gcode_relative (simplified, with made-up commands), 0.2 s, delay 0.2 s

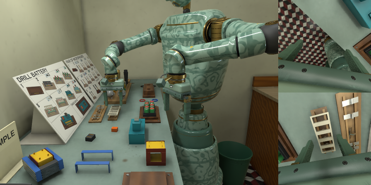R 507 -25 862, 0 1 -100, 87 -50 -1, 62. L 379 310 900, 0 0 -100, 0 -100 0, 110. Base. Camera 828 879 1198, -44 -85 -29, -88 47 -3

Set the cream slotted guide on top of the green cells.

T1 G91 G1 X-0.6 Y-0.1 Z-13.0
